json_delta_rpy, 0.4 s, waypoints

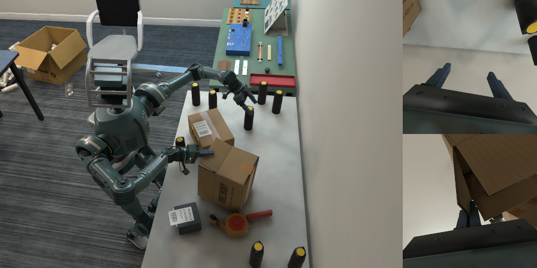R 472 97 294, 69 67 -25, -32 -1 -95, 3. L 517 456 317, 63 11 -77, -17 98 0, 85. Base. Camera 977 -752 1496, -37 57 -73, 86 51 -4

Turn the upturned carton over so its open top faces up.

{"right": {"position": {"x": 21.7, "y": 2.6, "z": 40.0}, "rotation": {"roll": -0.5, "pitch": 2.7, "yaw": -1.5}, "grip": 0.00}, "left": {"position": {"x": 0.4, "y": 0.3, "z": -0.4}}, "base": {"forward": 0.1, "left": 0.1, "turn_left": 0.0}}
